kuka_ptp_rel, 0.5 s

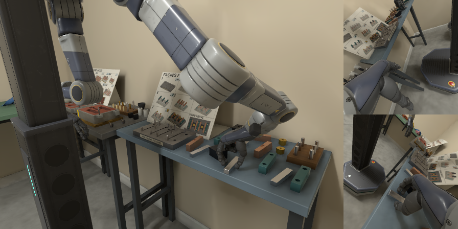R joints 91 49 -104 68 92 -80 -117, 305 -349 843, -1 4 -100, -10 99 4, 27, tips 15 26 124, 23 68 125, 6 68 125, -10 40 66, -22 39 60. L joints 78 -13 30 93 24 -115 -151, 52 320 837, 0 0 -100, -70 71 0, 96, tips 15 12 123, 21 -106 124, 4 -106 125, -13 -107 122, -28 -104 102. Torso joints 735. Base. Camera -251 -640 1203, 68 67 -30, 69 -72 -4

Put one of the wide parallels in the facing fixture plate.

R: PTP_REL {A1 -0.37, A2 -0.46, A3 0.05, A4 -1.03, A5 -0.15, A6 0.30, A7 -0.66}
R: GRIP(20.6)
R: SET_thumb({thumb_x -0.1, thumb_y 4.2, thumb_z 0.0})
R: SET_index({index_x 0.0, index_y -3.2, index_z 0.0})
R: SET_middle({middle_x 0.0, middle_y -4.2, middle_z -0.1})
